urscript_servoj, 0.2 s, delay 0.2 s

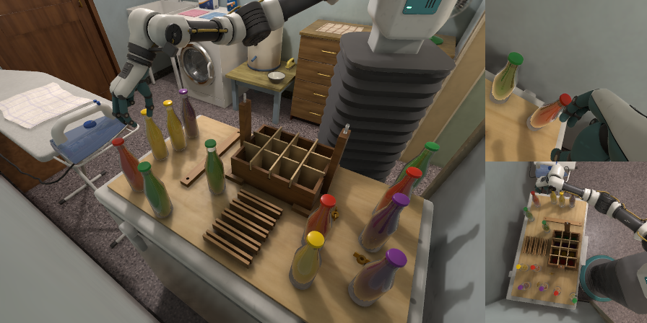R joints 31 61 58 49 -65 1, 442 -732 1070, 0 0 -100, 87 -49 1, 39, tips 14 20 125, 24 74 125, 6 74 125, -10 41 66, -21 39 60. Torso joints 448. Base. Camera 922 -351 1425, -70 -15 -70, -18 98 -3
servoj([0.5474, 1.0651, 1.0118, 0.8599, -1.1400, 0.0141])
rq_move(152)
set_thumb([0.014, 0.020, 0.125])
set_index([0.024, 0.074, 0.125])
set_middle([0.006, 0.074, 0.125])
set_ring([-0.010, 0.041, 0.066])
set_little([-0.021, 0.039, 0.060])
set_torso([0.448])
set_base([0.000, 0.000, 0.0000])

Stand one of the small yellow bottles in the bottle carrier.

servoj([0.5526, 1.0800, 1.0404, 0.8228, -1.1763, 0.0895])
rq_move(154)
set_thumb([0.015, 0.020, 0.125])
set_base([0.000, 0.000, 0.0001])
